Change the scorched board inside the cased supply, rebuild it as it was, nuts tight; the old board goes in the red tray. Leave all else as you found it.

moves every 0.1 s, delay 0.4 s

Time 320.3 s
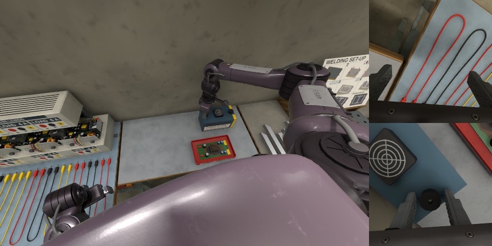C558 R531661363503600498462499408040e584566322 L411657255482598504417487445110e449609167

R500499499501447500500
R499499499501447500500
R500499499500447500500
R499499499500447500500e499491502
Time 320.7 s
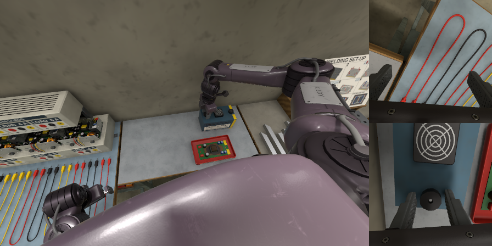C558 R531661363503600501540500409040e584563323 L411657255482598504417487445110e450609167

R499499499501447500500
R499499499501446500500
R500499499500447500500
R499499499500447500500
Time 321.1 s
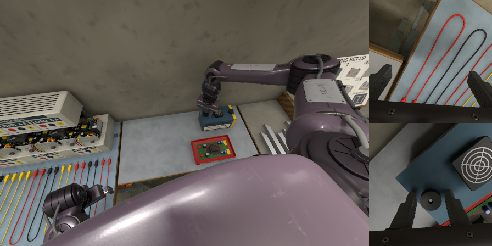C558 R531661363501600503594500466040e585561323 L411657255482598504417487445110e449609167

R499499499500447500500e496491503
R499499498500447500500
R499499498501447500500
R500499498501447500500
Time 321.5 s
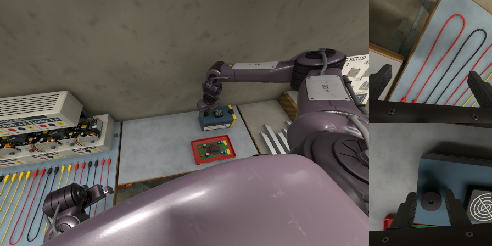C558 R531661363498600504590500544040e586557323 L411657255482598504417487445110e449609167

R500499498500447500500
R500499498500459500500
R500499499500480500500
hold
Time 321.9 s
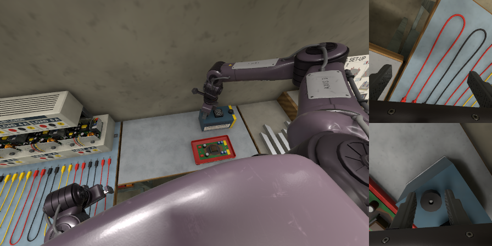C558 R531662363496600502530499595040e585554323 L411658255482598504417487445110e450609167

hold
hold
hold
R500499499500500500478
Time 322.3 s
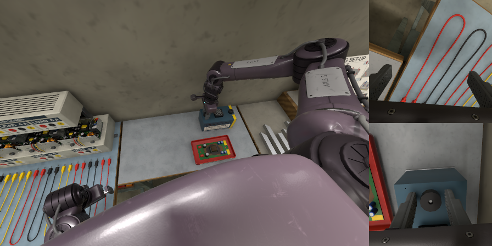C558 R531661363496600500482500598040e583552324 L411658255482598504417487445110e450609167

hold
hold
hold
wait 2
R499499499501504500500
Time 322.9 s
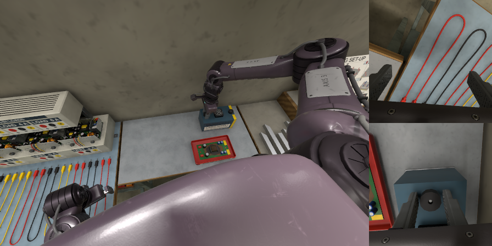C558 R531661363496600499483500598030e583552324 L411658255482598504417487445110e450609167

R499499499500523500500
R499499499500542500500e502505499
R500499499500551500500
R500499499500553500500
R500499499500553500500
